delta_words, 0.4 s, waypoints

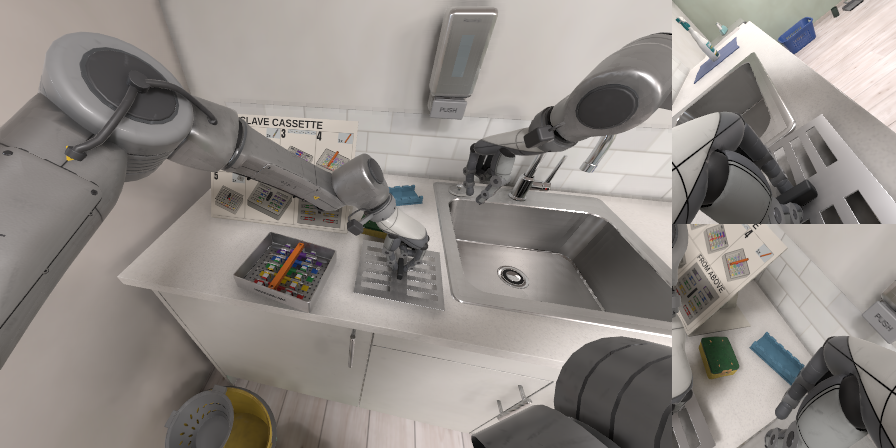R 278 281 418, 0 100 0, -31 0 95, 3, tips 16 37 134, 17 65 135, 7 47 80, -11 44 71. L 147 447 370, 1 100 0, -98 1 19, 1, tips 16 -38 134, 17 -62 135, 7 -47 77, -11 -44 68. Base. Head -18 41. Camera 491, 0 65 76, 100 0 0

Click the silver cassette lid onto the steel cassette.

R near 1 close 1t500501500i500500500m500500500r500500499 L left 49 up 43 away 2 cw 2 close 1t501486496i502513496m500500498r500499497 B500500500 E500500
